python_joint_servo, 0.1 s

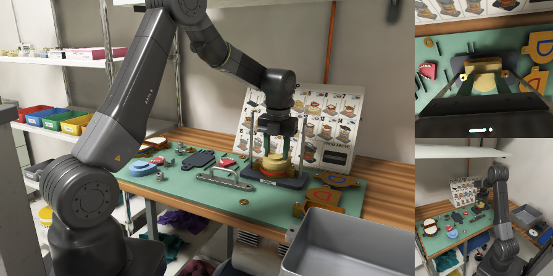R joints 35 43 72 1 62 -17, 494 -382 87, 5 -1 -100, -33 -95 0, 47. Torso joints 482. Base. Camera -401 -358 448, 92 20 -33, 20 -98 -2
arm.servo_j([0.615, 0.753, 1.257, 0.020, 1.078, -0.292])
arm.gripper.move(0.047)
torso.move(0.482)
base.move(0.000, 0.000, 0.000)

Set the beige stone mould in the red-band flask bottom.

arm.servo_j([0.615, 0.756, 1.256, 0.015, 1.090, -0.289])
arm.gripper.move(0.037)
